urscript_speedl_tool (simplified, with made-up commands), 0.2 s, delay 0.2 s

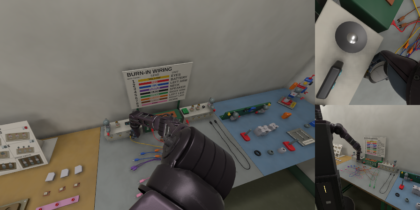R -191 745 420, -72 69 -10, 70 71 -10, 4, tips 9 33 103, 20 49 106, 3 51 105, -9 36 47, -19 35 43. Base. Head -60 46. Camera 795, 0 72 69, 100 0 0

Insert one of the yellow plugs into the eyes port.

speedl(in_tool([0.004, 0.007, -0.003, 0.00, 0.00, 0.00]), a=5)
rq_move(255)
set_thumb([0.000, 0.000, 0.000])
set_index([0.000, 0.000, 0.000])
set_middle([0.000, 0.000, 0.000])
set_ring([0.000, 0.000, 0.000])
set_little([0.000, 0.000, 0.000])
set_base([0.000, 0.000, 0.00])
set_head([0.00, 0.00])
